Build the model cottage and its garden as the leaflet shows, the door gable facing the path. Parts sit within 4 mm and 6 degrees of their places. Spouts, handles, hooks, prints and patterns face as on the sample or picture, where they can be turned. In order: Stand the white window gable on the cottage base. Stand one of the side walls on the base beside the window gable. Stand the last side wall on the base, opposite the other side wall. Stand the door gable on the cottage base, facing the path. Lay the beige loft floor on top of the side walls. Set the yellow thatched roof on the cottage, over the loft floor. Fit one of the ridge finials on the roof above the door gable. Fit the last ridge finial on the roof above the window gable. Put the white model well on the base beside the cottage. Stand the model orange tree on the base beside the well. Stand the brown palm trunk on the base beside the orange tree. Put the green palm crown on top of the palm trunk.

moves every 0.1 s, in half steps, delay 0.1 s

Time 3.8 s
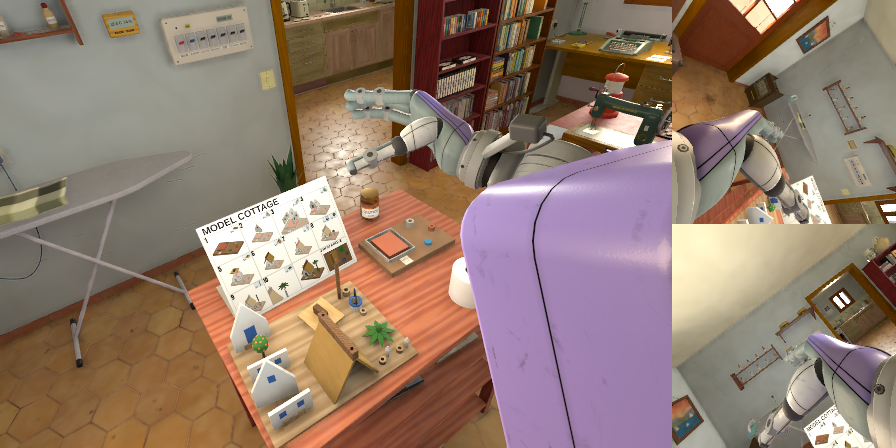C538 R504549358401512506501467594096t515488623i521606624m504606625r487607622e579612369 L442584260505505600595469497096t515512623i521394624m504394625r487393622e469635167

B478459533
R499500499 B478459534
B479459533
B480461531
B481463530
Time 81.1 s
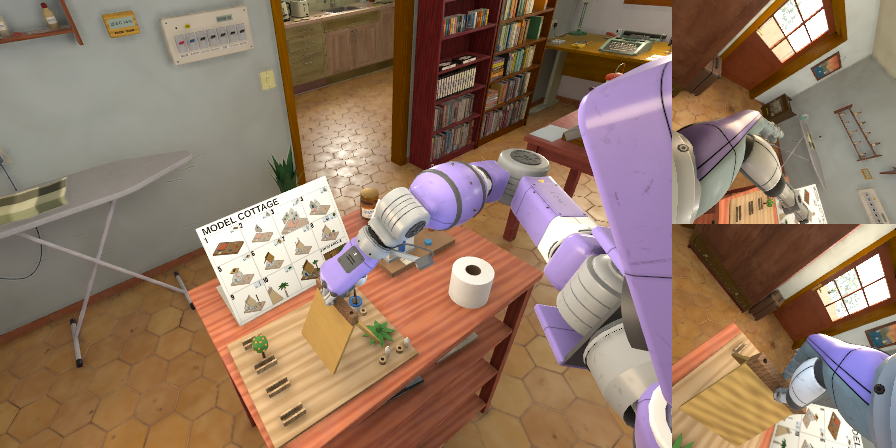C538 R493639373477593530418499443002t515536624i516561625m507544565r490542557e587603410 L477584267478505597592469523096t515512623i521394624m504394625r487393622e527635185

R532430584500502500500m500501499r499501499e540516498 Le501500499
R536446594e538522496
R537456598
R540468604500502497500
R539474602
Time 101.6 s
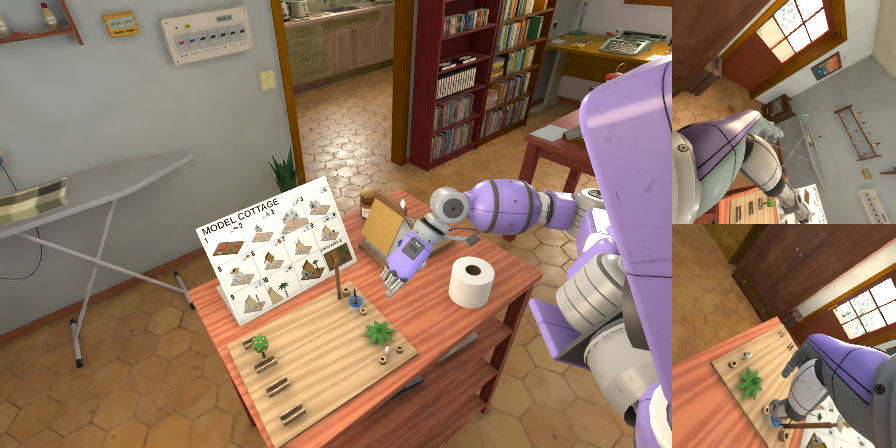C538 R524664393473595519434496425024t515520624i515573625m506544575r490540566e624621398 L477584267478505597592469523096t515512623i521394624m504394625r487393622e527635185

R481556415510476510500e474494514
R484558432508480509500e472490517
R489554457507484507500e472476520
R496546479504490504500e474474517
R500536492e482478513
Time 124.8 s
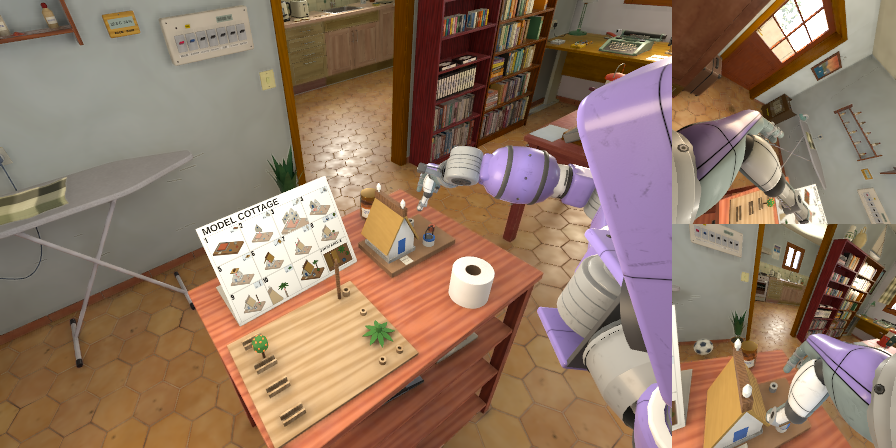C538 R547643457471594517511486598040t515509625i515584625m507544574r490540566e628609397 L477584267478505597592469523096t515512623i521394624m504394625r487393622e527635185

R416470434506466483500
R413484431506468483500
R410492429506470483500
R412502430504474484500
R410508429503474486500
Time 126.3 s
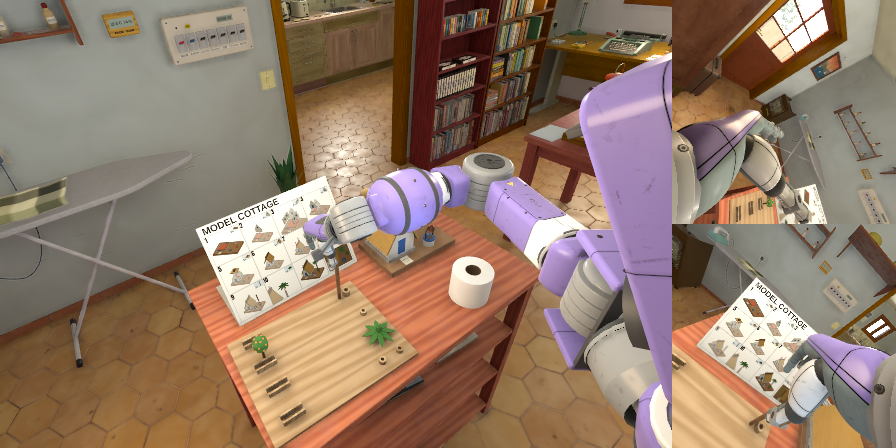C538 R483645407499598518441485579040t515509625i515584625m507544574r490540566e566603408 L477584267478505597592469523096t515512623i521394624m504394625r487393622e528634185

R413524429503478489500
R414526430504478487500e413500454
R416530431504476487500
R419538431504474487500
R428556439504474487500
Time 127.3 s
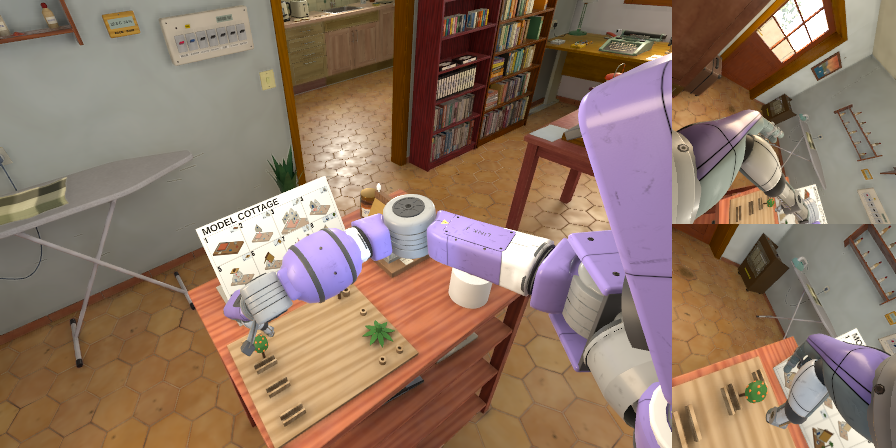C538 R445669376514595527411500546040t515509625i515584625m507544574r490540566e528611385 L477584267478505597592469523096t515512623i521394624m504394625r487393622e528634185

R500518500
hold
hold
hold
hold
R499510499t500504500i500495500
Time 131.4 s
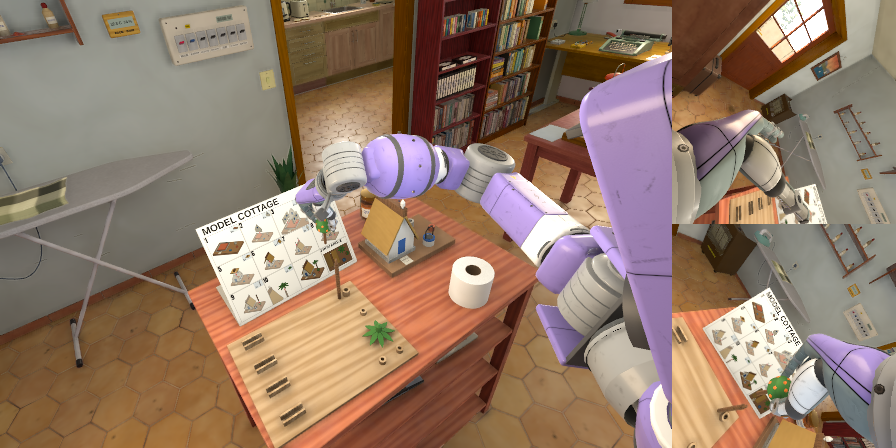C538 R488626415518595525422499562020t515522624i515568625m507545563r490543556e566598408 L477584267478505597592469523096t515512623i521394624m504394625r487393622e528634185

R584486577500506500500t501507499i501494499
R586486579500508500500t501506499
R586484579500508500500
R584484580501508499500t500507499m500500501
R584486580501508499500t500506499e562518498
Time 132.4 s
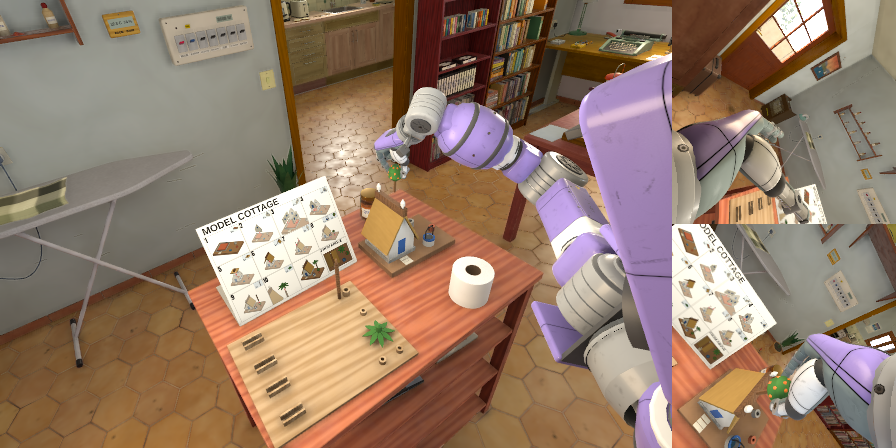C538 R530620453521595522430499571020t515521624i515568625m507545565r490542558e602606408 L477584267478505597592469523096t515512623i521394624m504394625r487393622e528634185

R584526577501510499500t501512498i502489498
R580542573500510500500t501513497i502487497r500500499
R574556570500510500500e535518485
R567570563500512500500m500501499e533520485
R559582554500512500500e528520486
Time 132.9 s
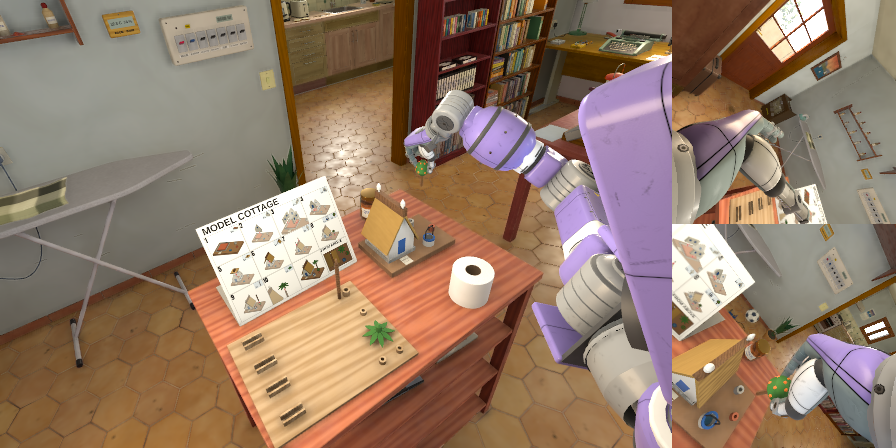C538 R553630474524595520437500577019t515522624i515567625m507545563r490543556e613609405 L477584267478505597592469523096t515512623i521394624m504394625r487393622e528634185

R548594543500510500500e524520487
R536604534503508500500e520522489
R527608524503508500500e514518492
R520610517500508500500e507520493
R510600510500508500500
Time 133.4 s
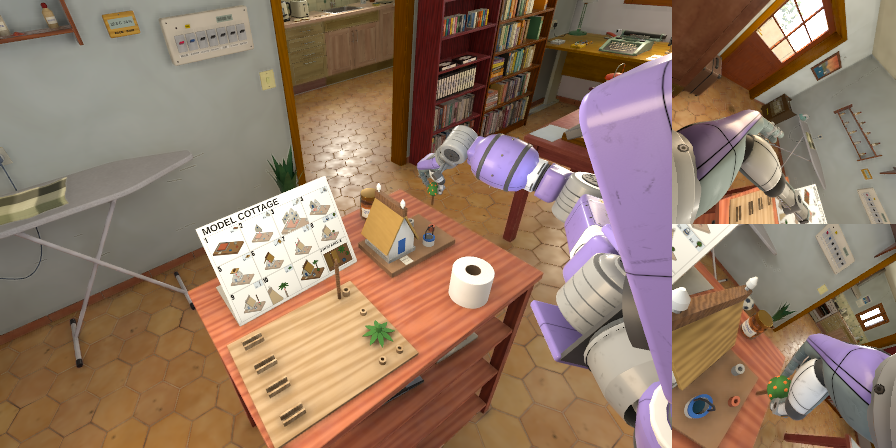C538 R564656483526595518444500583019t515522624i515567625m507546563r490543556e618614402 L477584267478505597592469523096t515512623i521394624m504394625r487393622e528634185

R506582506
R501558501501502501500
R500538500
R499518499t501509499i501491498
Rt500505500i500495499m500499501
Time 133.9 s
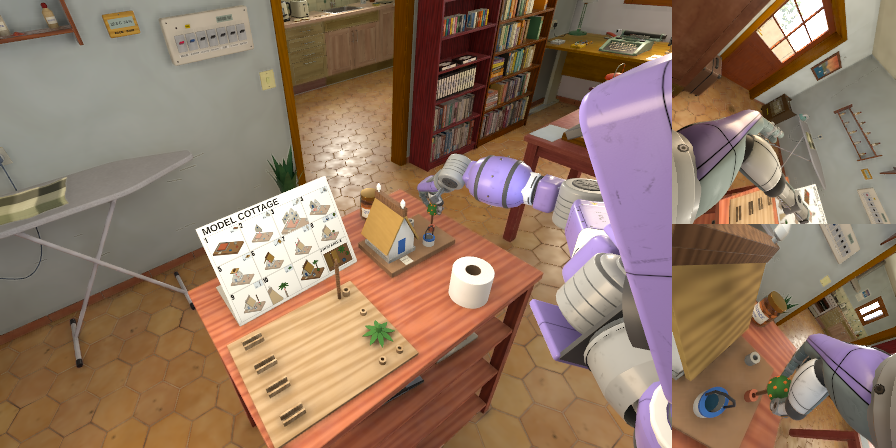C538 R565672484526595517446499584019t515522624i515567625m507546563r490543556e618617402 L477584267478505597592469523096t515512623i521394624m504394625r487393622e528634185

R500500500m500499502r500500501
Rt501506499i501495499
Rm500500502r500499502
hold
hold
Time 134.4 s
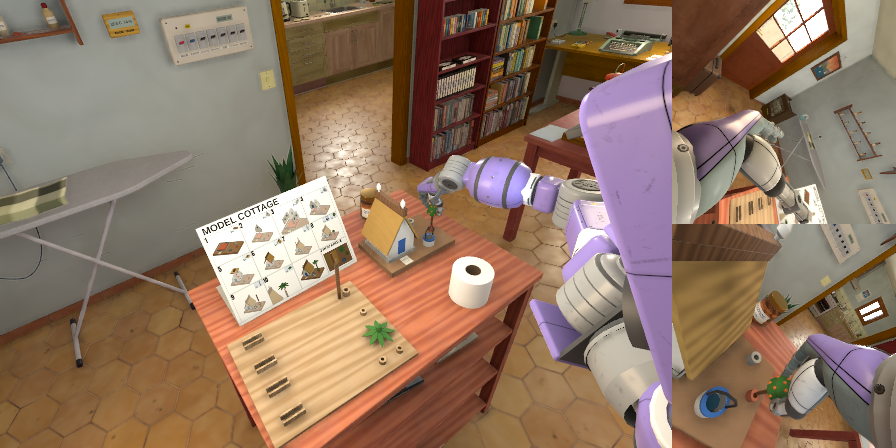C538 R565673484526595518446499584020t515522625i515568625m507545565r490542558e618617402 L477584267478505597592469523096t515512623i521394624m504394625r487393622e528634185

R501502501499506499500
R501504501499510499500
R500508503
R500512500
R500514500
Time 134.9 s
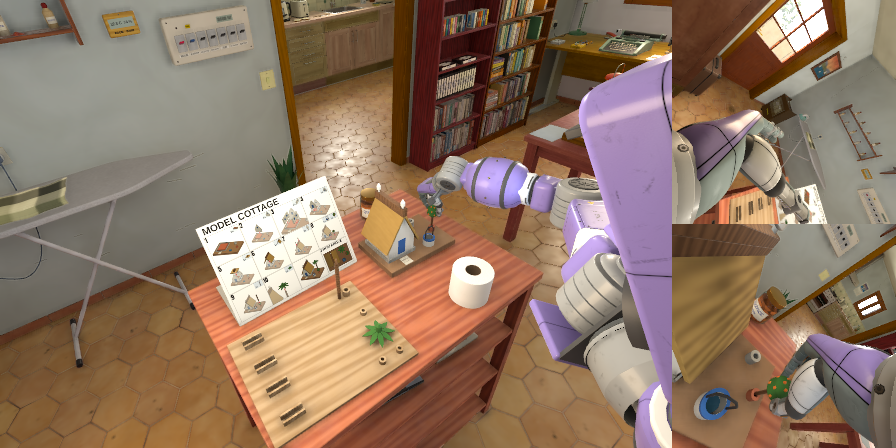C538 R565674484527595516450500587020t515522625i515568625m507545565r490542558e616617403 L477584267478505597592469523096t515512623i521394624m504394625r487393622e528634185

R500512500
hold
hold
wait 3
R500508500
R501516499
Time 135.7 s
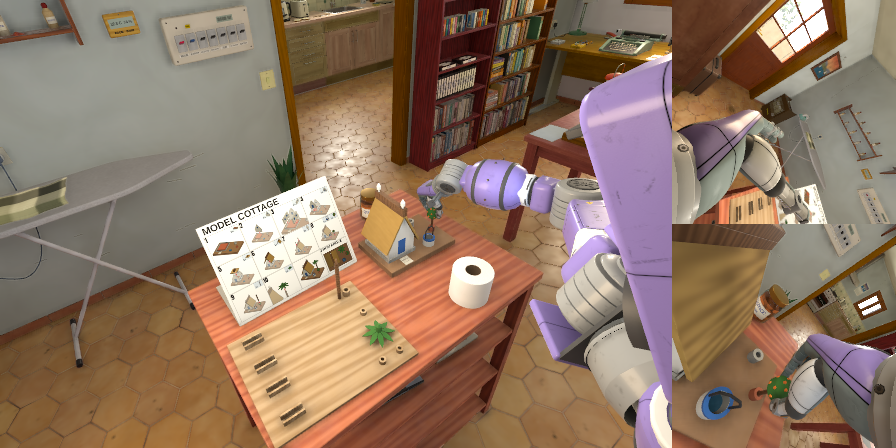C538 R565676484527595516450500587020t515522624i515568625m507545565r490542558e616617403 L477584267478505597592469523096t515512623i521394624m504394625r487393622e528634185

R500518500i500493498
R500516500t501508499i501492498
R500512500t500509498i501491498m500500499r500501499
Rt501511498i502490498m500500498r500501498
Rt502512497i502489497
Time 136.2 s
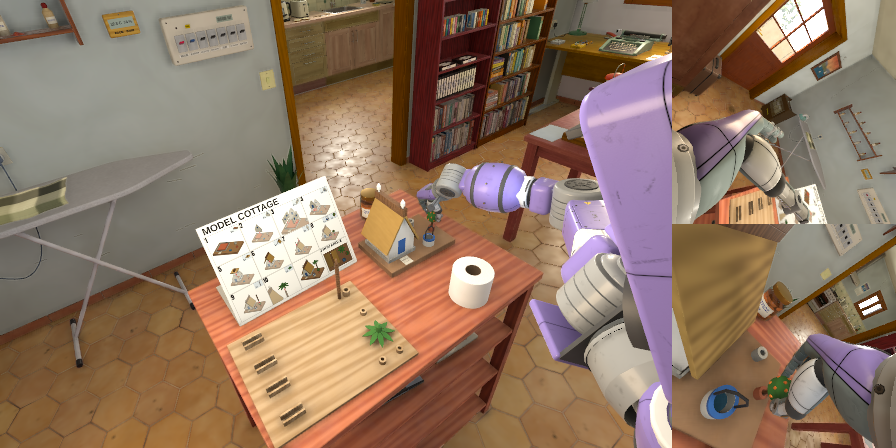C538 R565679484527595516450500587020t515522624i515567625m507545565r490542558e616617403 L477584267478505597592469523096t515512623i521394624m504394625r487393622e528634185

Rt502513498i502487497
Rm500500499
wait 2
R501502501t501510498i501491498
R501500501t500503499i500497499
Rt500499500i500501500
R501498501t500499500i500501500
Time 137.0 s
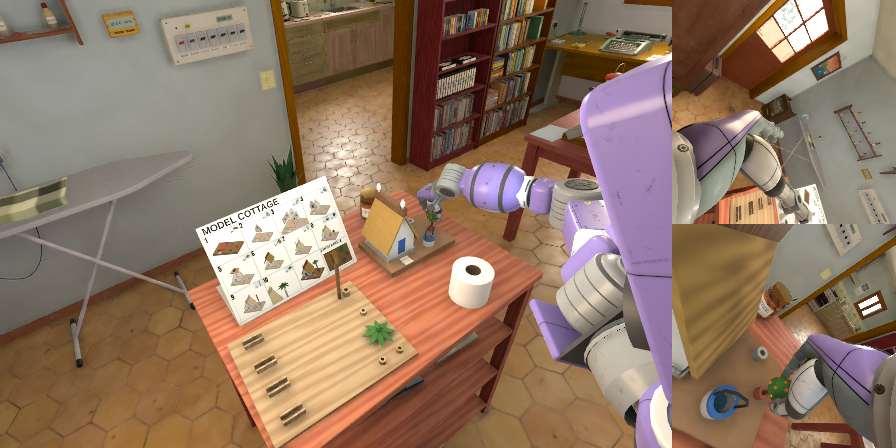C538 R565679484527595516450500587020t514522624i515568625m507545563r490543556e616617403 L477584267478505597592469523096t515512623i521394624m504394625r487393622e528634185

R500484500t500498500i500502500e503506497
R499468499499500501500t500498500i500502500
R497444497497500506500t500495500i500506500m500500502r500499501
R496426496496500507500t500494500i500508500m500499506r500499505
R489408491494500511500t500496500i500507500r500498506
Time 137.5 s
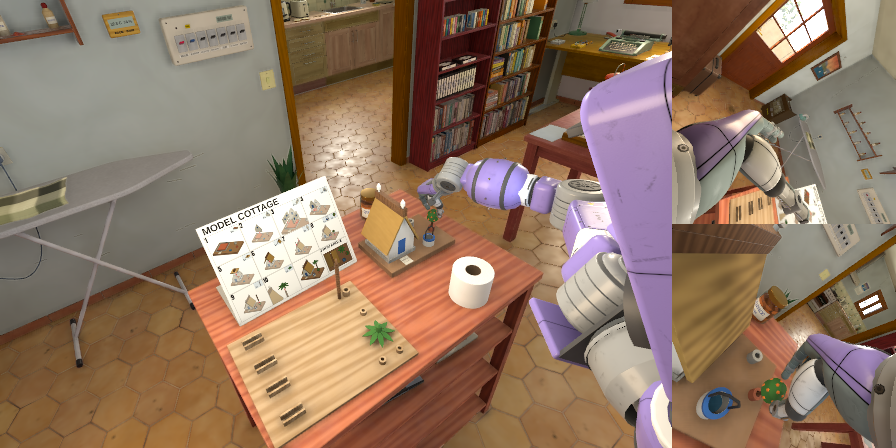C538 R565673484526595515450500587025t514518624i515572625m507545563r490542556e617617402 L477584267478505597592469523096t515512623i521394624m504394625r487393622e528634185

R480398483491500514500m499500506r500498506e501492501
R471402473491500514500t501500500m499500506r500499505e496492504
R458408463490500515500e493492504
R445422453490500515500e487490507
R434434444490500518500r500500501e483494508
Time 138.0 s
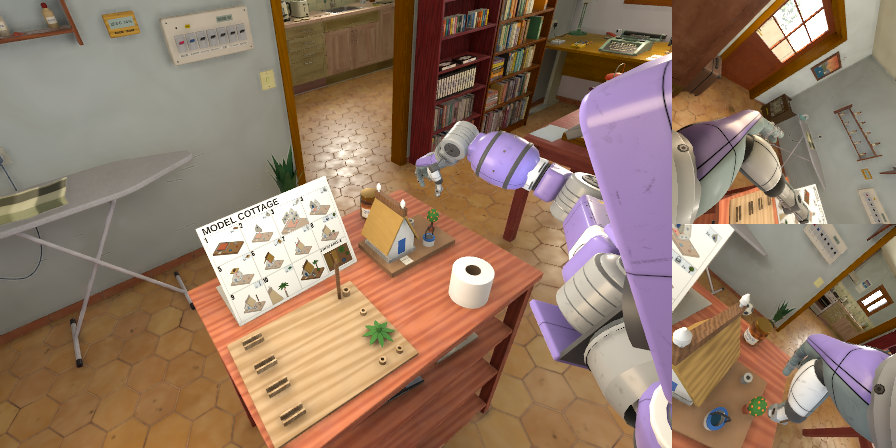C538 R558649478514599509450499587032t515514624i515579625m506544573r490540565e617615403 L477584267478505597592469523096t515512623i521394624m504394625r487393622e528634185

R427450437490500518500e482500507
R423464433489500517500
R420476430490500515500
R420488430491500514500
R417496427491500514500
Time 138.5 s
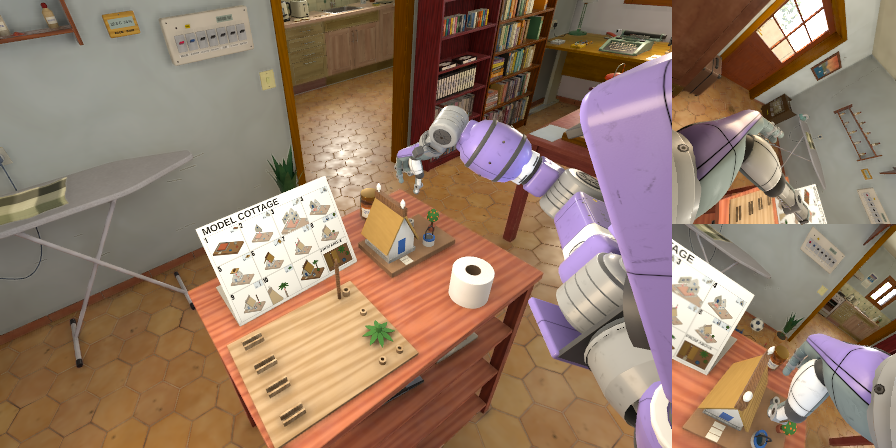C538 R539636462499600500450499587032t515515624i515579625m506544574r490540566e613614405 L477584267478505597592469523096t515512623i521394624m504394625r487393622e528634185

R417500427491500514500
R417504427491500514500
R419504429491500514500e467494510
R417506427493498513500e465494510
R420506430493498513500e462490510
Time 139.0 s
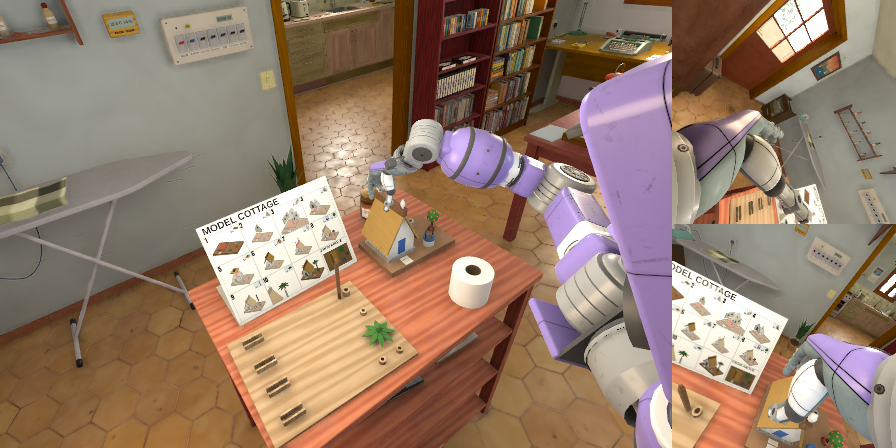C538 R517636443487599493451499587032t515515624i515579625m506544574r490540566e606611407 L477584267478505597592469523096t515512623i521394624m504394625r487393622e528634185

R419512429491500514500
R421522429490500515500
R430540437491500517500
R441558449491500517500
R461566466491500514500
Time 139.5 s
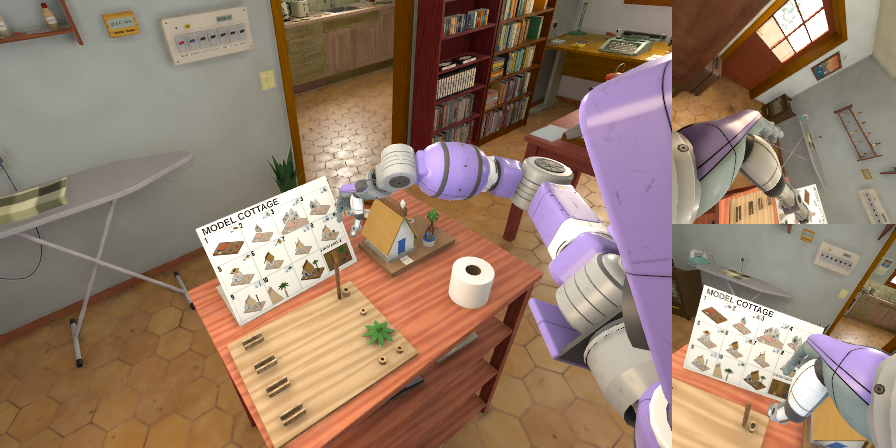C538 R498640427476596487450499587032t515515624i515579625m506544574r490540566e596608409 L477584267478505597592469523096t515512623i521394624m504394625r487393622e528634185

R476566479493500510500
R493552493496500507500
R499538499
R501518501
hold
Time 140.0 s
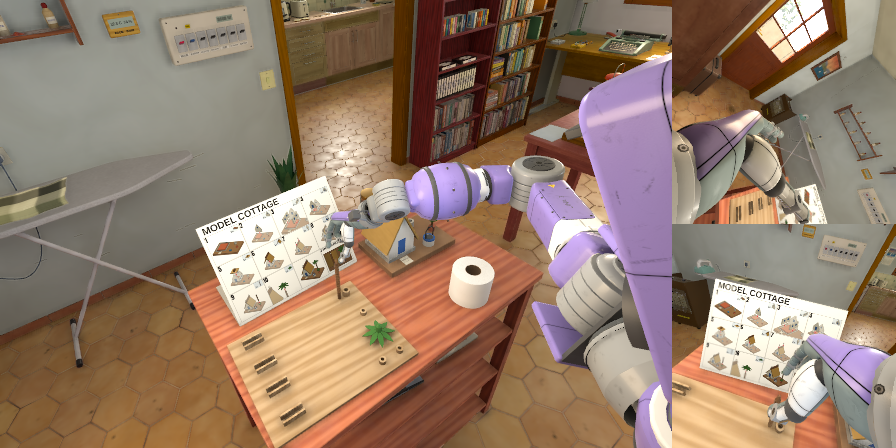C538 R490655420467593482450499587032t515515624i515579625m506544574r490540566e595607410 L477584267478505597592469523096t515512623i521394624m504394625r487393622e528634185

R500500500
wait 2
R501512499t500506500i500494500
R503524497500498500500t500511500i500489500
R503534497t500502500i500497500
R501536499t500505499i501495499m500500499r500500499
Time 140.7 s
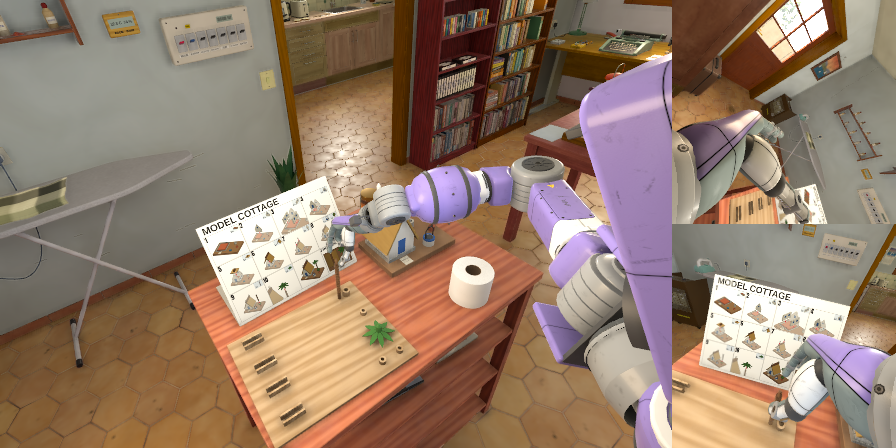C538 R491658420467593482450499587024t515520624i515573625m506544574r490540566e595607410 L477584267478505597592469523096t515512623i521394624m504394625r487393622e528634185

R501532499t500501500i500498500m500500501r500500501
R500522500t500503500i500496500r500500501
R500512500t500503500
Rt500504500i500497500
R500500500i500497499m500500499r500500499
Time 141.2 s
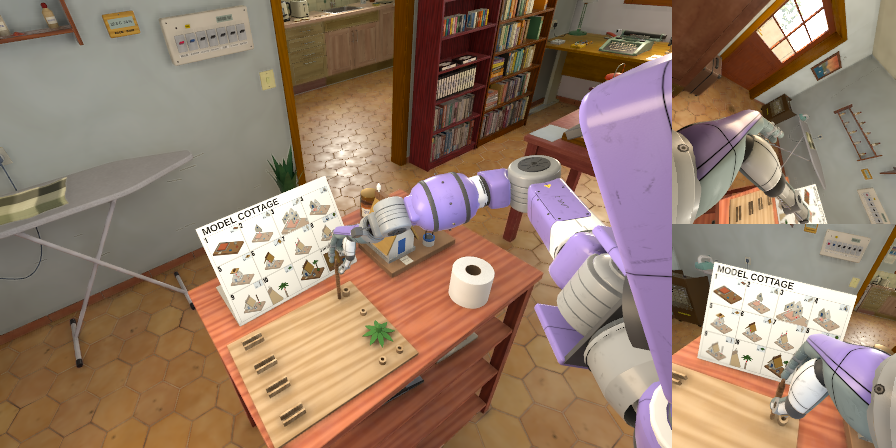C538 R491665420467593482450499586017t515524624i515569625m506543574r490540567e594607410 L477584267478505597592469523096t515512623i521394624m504394625r487393622e528634185

Rt500501500i500499500m500501500
Rt500501500i500499500m500501500
R500502500501500501500i500501501m500500501
R500504500t500504500i500497500
Ri500496500
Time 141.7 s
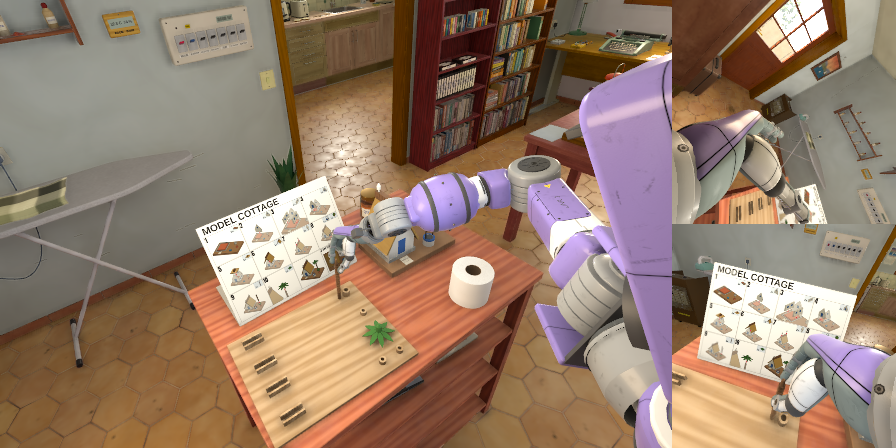C538 R491665420467593483450498586014t515527624i516568625m506544574r490540566e594607410 L477584267478505597592469523096t515512623i521394624m504394625r487393622e528634185

Rt500504500i500495500
Rt500504500i500496500
Ri500495500
Rt499503500i500495500
Rt499504500i500495500
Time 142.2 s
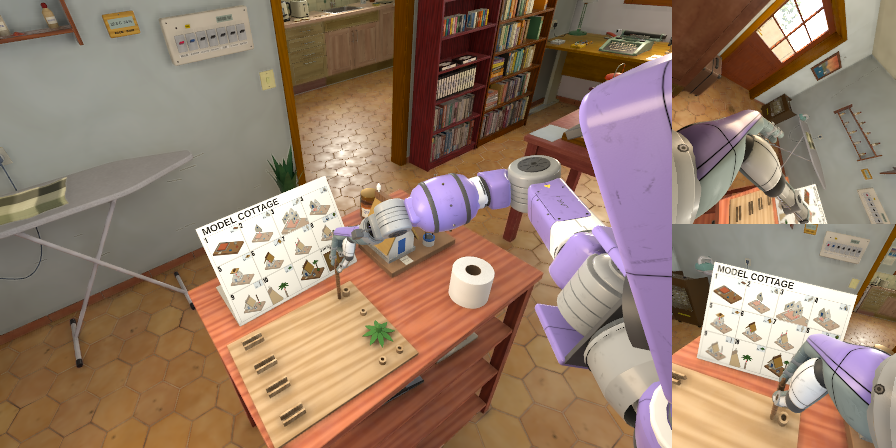C538 R491666420466593483450498586004t516533624i516560626m506544575r490540566e594607410 L477584267478505597592469523096t515512623i521394624m504394625r487393622e528634185

Ri501495500
Rt500504500i501495500
Rt501503499i501496498m500500499
Rt501508497i501492496m500500497r500500498
Rt502512495i502488495r500500497
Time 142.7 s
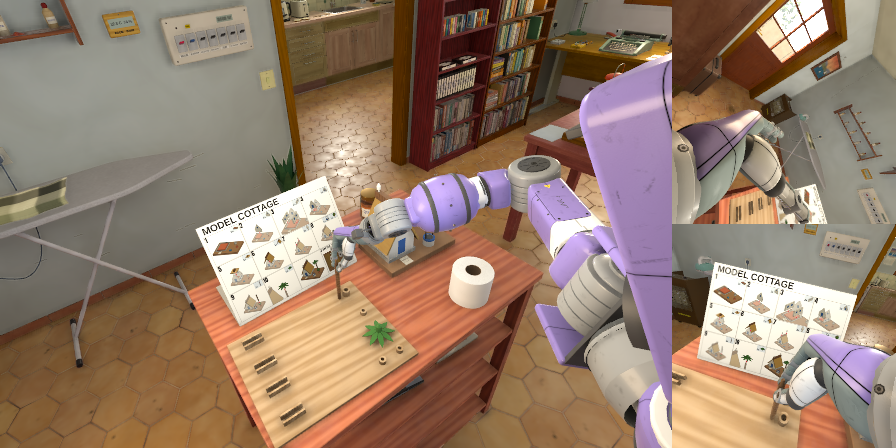C538 R491666420466593483450498586000t515535625i516556626m506544574r490540566e594607410 L477584267478505597592469523096t515512623i521394624m504394625r487393622e528634185

Rt501512496m500500497r500500497
R500498500m500500497r500500497
R500482500m500500497r500500497
R500462500501502499500i501489496m500500497r500500497
R500442500500504500500e506506497
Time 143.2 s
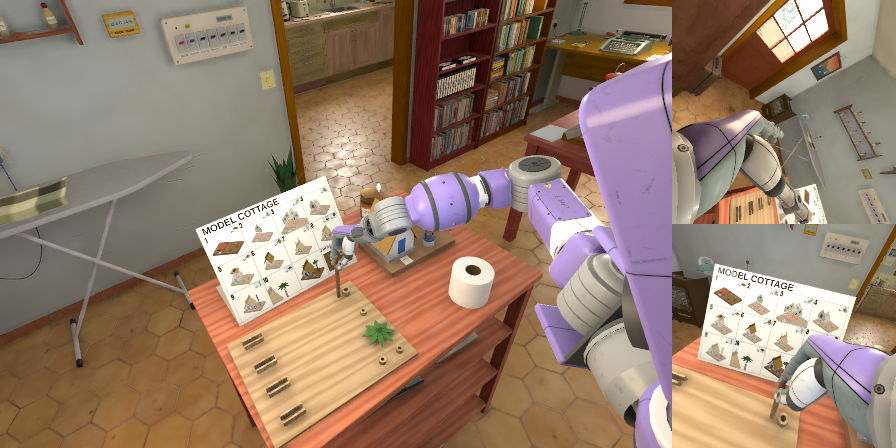C538 R491663420466593483450498586000t515536624i517556625m506544569r490540561e594607410 L477584267478505597592469523096t515512623i521394624m504394625r487393622e528634185

R503426503500508500500m500500497r500501497e507508499
R507408507500510500500
R513392513500514500500t502511496m500500497r500501498
R522388526500516500500
R531392537500518500500m500500497r500501499
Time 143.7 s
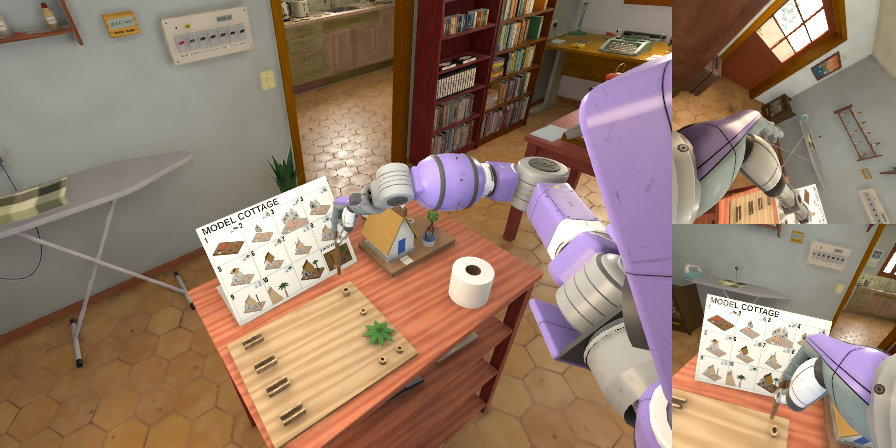C538 R493641422465593486458498591000t515536624i516556625m506544565r490541557e596608409 L477584267478505597592469523096t515512623i521394624m504394625r487393622e528634185

R539404548500518500500
R549412558500518500500
R556426568500518497500
R563436576500518497500e506508497
R567448580500518500500
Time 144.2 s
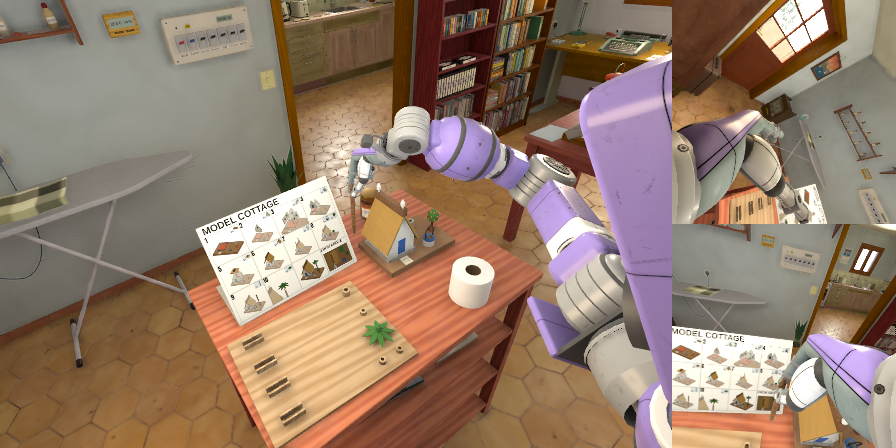C538 R503620434464593491471498596000t515536624i516556625m506544563r490542556e597607409 L477584267478505597592469523096t515512623i521394624m504394625r487393622e528634185

R569462584501516501500
R573472588501516499500
R574480590501516499500
R573490588500516500500
R573498588501516501500
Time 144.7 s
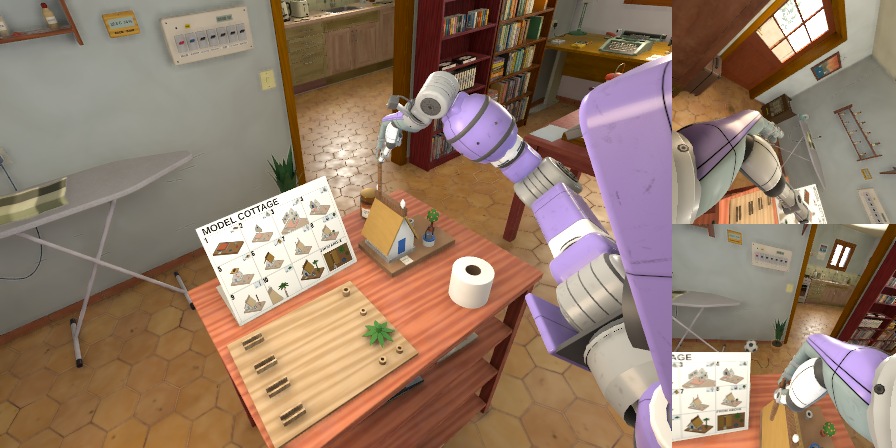C538 R523610458463593496486498599000t515536624i516556625m506544563r490542556e601609409 L477584267478505597592469523096t515512623i521394624m504394625r487393622e528634185

R574512590501518501500
R571528587501520499500
R564550577501520499500
R559568571501520499500
R549584558503520500500
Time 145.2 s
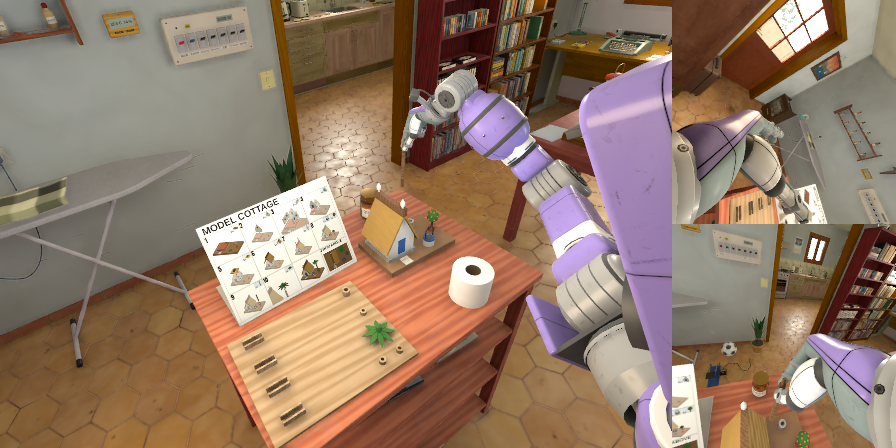C538 R541617480463593502502498600000t515536624i516556625m506544563r490542556e605610408 L477584267478505597592469523096t515512623i521394624m504394625r487393622e528634185

R539596546501522501500
R528606531500520500500e524528487
R518610521500518500500
R508596511501514501500
R506584506500512500500
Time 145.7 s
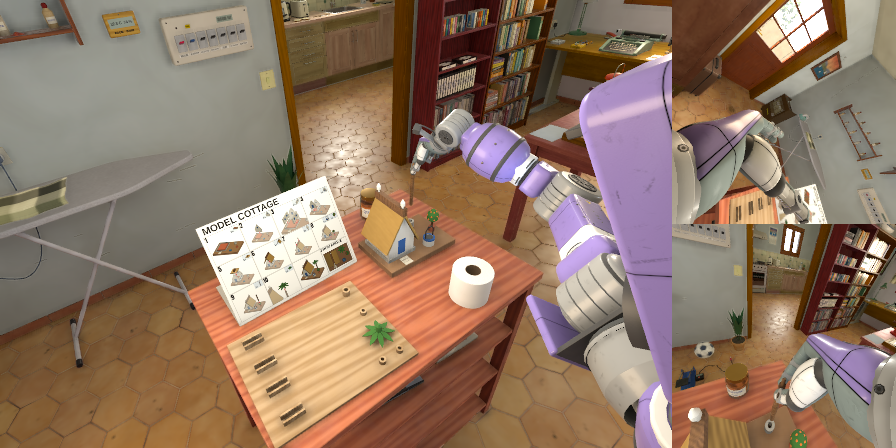C538 R550643489464593509519498598000t515536624i516556625m506544563r490542556e611616405 L477584267478505597592469523096t515512623i521394624m504394625r487393622e528634185

R501558501
R501538501500504500500
R500520500
hold
hold
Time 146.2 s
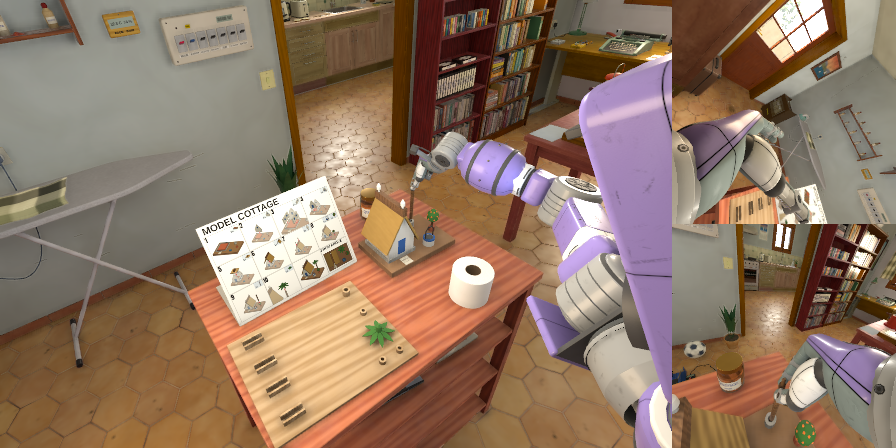C538 R550654490464593511524498597000t515536624i516556625m506544563r490542556e612617404 L477584267478505597592469523096t515512623i521394624m504394625r487393622e528634185

hold
hold
R500508503
R500516506500498500500
R499518504
R499514501
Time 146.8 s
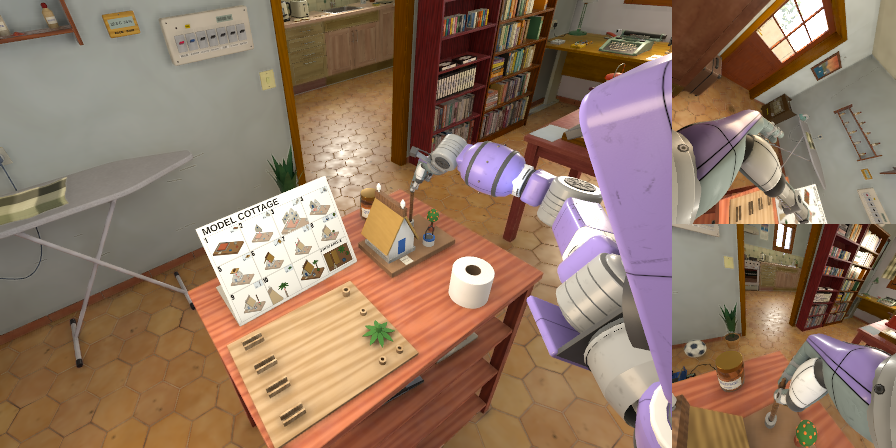C538 R550656491464593510523498597000t515536624i516556625m506544563r490542556e612617404 L477584267478505597592469523096t515512623i521394624m504394625r487393622e528634185

R500512500
R500510500e500510497
hold
R501506501500500500500
R501506501
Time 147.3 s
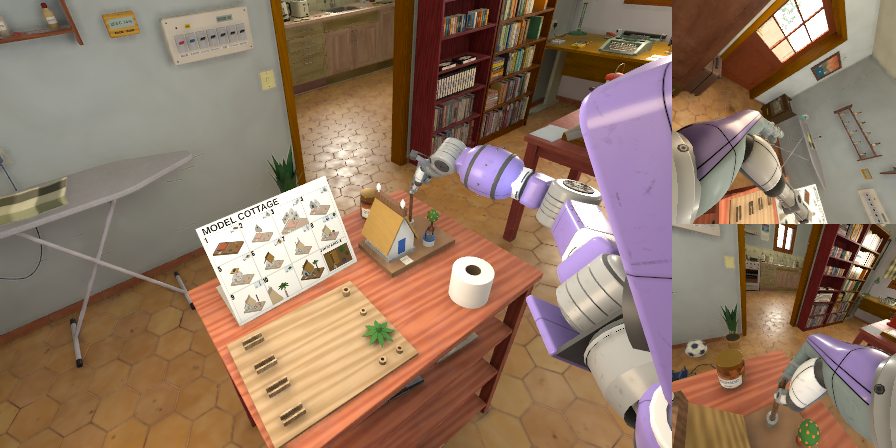C538 R550658491464592511523498597000t515536623i516556625m506544563r490542556e612619404 L477584267478505597592469523096t515512623i521394624m504394625r487393622e528634185

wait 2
R500502500t502508498i502492497m500501500r500501499
R500500500t500503499i500497499r500501500
Rt500499500i500501500m500499500r500499500
R500500500t500499500m500499500r500499501
R500494500500500494500t500498500i500502500
R499484501497500489500t500498500i499502500
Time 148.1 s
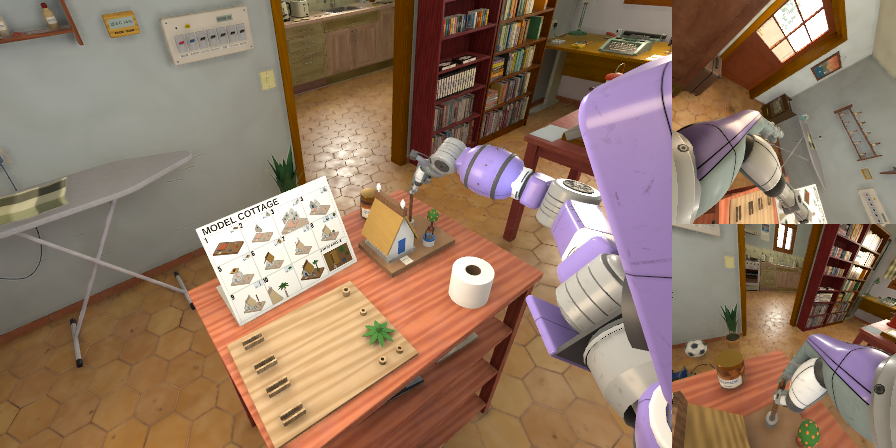C538 R550658491464593511523498597001t515534624i516557625m506544563r490542556e612619404 L477584267478505597592469523096t515512623i521394624m504394625r487393622e528634185

R496470501493500479500t500494500i499507500m500500502r500500501
R493462501492500472500t500494500i499507500r500499505
R492462497492500469500m500499507r500498506
R492466494492502469500i500503500m500500505r500499506
R492478486492502472500m500500503r500500504
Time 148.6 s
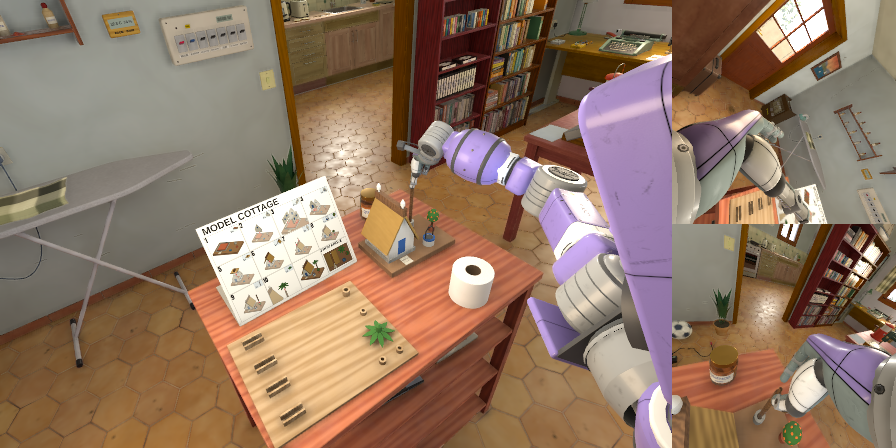C538 R549650490484599505522499597012t515528624i515565625m507543568r490540562e604612408 L477584267478505597592469523096t515512623i521394624m504394625r487393622e528634185

R492490480495500477500t500500501m500500502r500500503
R493500482496500484500m500500502
R496500487497500489500m500500502
Rm500500502
Rm500500502
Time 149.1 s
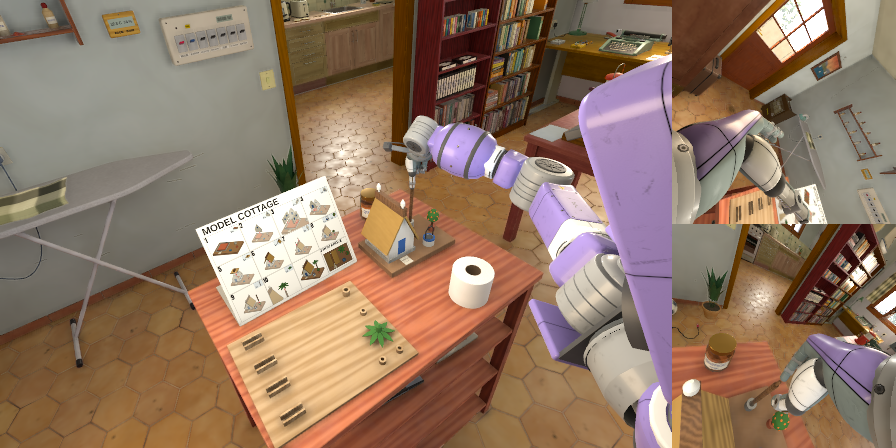C538 R548649486500600501523499597013t515527625i515566625m507543571r490540566e597608409 L477584267478505597592469523096t515512623i521394624m504394625r487393622e528634185

Rm500500502
Rm500500502
Rm500501502
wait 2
R499506496
R500510494497500500500
R499512496
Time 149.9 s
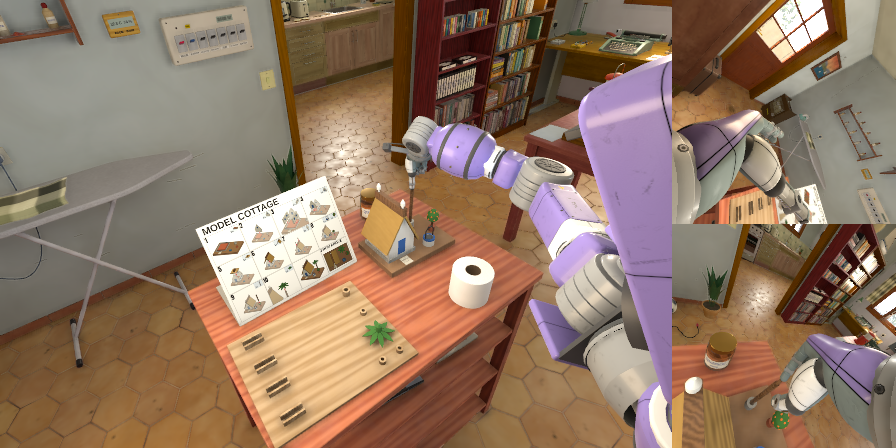C538 R548649486500600500523500597013t515527625i515566625m507544574r490540566e597608409 L477584267478505597592469523096t515512623i521394624m504394625r487393622e528634185

R499512499
R500518500
R503520500
R503522500i499503501
R501522501
